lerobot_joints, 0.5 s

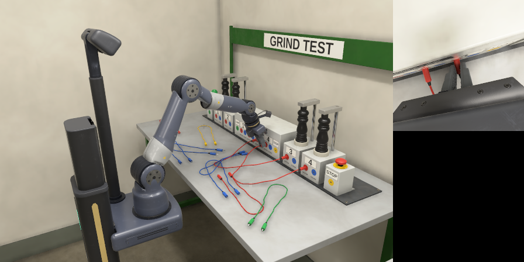R joints -7 38 72 -5 46 10, 658 60 911, 42 -1 -91, -1 -100 0, 11. Torso joints 395. Base. Camera -241 -1162 1581, 38 85 -37, 90 -43 -5
{"j1.pos": -6.9, "j2.pos": 38.0, "j3.pos": 71.6, "j4.pos": -4.5, "j5.pos": 45.7, "j6.pos": 9.8, "grip.pos": 10, "t1.pos": 394.8, "forward.pos": 0.0, "left.pos": 0.0, "turn_left.pos": 0.0}

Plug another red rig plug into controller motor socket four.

{"j1.pos": -6.9, "j2.pos": 37.9, "j3.pos": 71.9, "j4.pos": -4.9, "j5.pos": 44.9, "j6.pos": 9.9, "grip.pos": 24, "t1.pos": 394.8, "forward.pos": 0.0, "left.pos": 0.0, "turn_left.pos": 0.0}
